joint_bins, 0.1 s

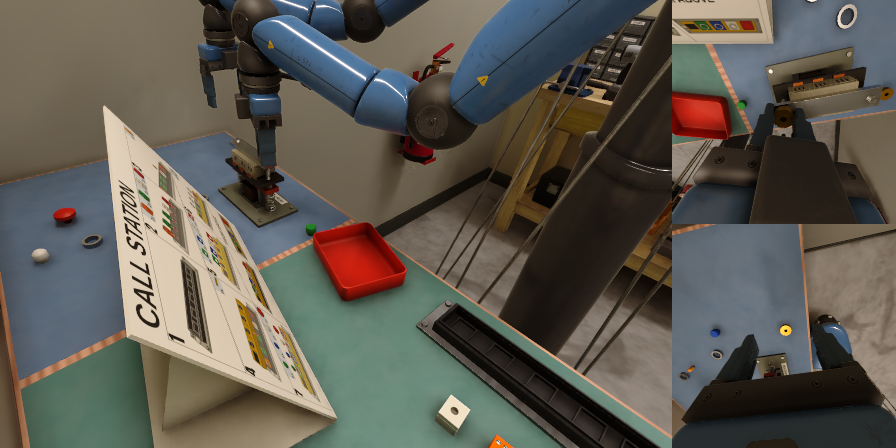R joints 7 45 56 0 -101 -140, 677 -294 157, 0 0 -100, -73 -68 0, 77. L joints -29 30 80 0 -110 49, 538 -38 136, 0 0 -100, 34 -94 0, 29. Torso joints 800. Base. Camera 404 579 440, -1 -80 -60, -100 -2 5

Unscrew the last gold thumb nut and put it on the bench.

128 128 128 128 128 128 208 128 128 128 128 128 171 0 128 128 128 128
